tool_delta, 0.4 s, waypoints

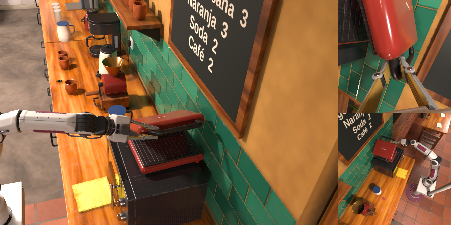R -2 901 1067, 88 36 32, 12 -81 57, 23. Camera 1395, 4 60 80, 100 -7 0

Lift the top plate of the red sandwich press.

R525584474492496460492
